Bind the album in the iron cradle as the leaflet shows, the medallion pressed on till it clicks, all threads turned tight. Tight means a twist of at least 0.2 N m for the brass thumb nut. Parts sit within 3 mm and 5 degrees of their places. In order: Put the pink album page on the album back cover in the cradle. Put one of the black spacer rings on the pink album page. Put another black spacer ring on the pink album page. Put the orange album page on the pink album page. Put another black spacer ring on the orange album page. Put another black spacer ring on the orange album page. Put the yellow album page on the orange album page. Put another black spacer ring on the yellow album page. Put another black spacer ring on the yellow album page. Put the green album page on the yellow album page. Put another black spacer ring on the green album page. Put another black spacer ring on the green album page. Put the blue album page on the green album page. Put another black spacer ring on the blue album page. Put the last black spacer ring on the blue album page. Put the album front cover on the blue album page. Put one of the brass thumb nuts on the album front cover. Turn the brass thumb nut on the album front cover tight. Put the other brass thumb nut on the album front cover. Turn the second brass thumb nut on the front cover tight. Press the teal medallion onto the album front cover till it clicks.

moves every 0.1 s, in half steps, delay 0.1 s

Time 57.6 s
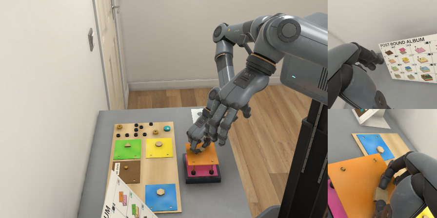C535 R528726502500600498417499444009t517526609i525559610m506545563r486543556e563651602 L536621406501600500578500562096t517513622i529394623m506393625r482393621e637593391

R500506500
R500506500
R500508500
R500514500
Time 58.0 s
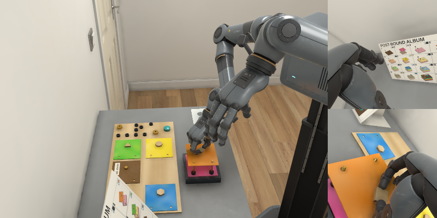C535 R528728502500600498417499444009t517526609i525559610m506545563r486543556e564652602 L536621406501600500578499562096t517513622i529394623m506393625r482393621e637593391

R500518500
R502522500
R502524500
R500526500
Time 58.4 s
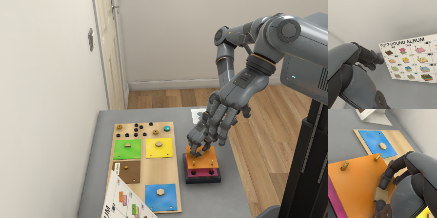C535 R528732502500600498417499444009t517526609i525559610m506545563r486543556e565655601 L536621406501600500578499562096t517513622i529394623m506393625r482393621e637593391

R500526498
R500524500
R500518500
R500510500
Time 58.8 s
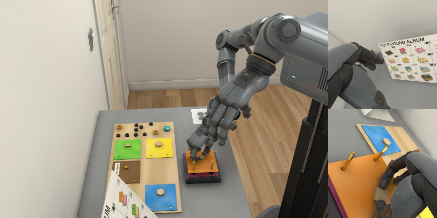C535 R528738502500600498417499444009t517526609i525559610m506545563r486543556e567659600 L536621406501600500578499562096t517513622i529394623m506393625r482393621e637593391

hold
hold
hold
Rt501501499i500495497
R500498500t499500500i500499500
